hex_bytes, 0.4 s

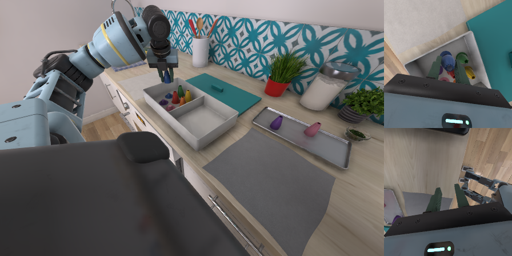R 318 194 -87, 0 100 -1, -46 0 -89, 32. L -110 256 557, -1 96 29, 100 0 3, 31. Base. Head 49 46. Camera 1252, 0 72 70, 100 0 0

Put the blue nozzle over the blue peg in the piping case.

800800800800800800B557F67F681B800800800C19800800800800800
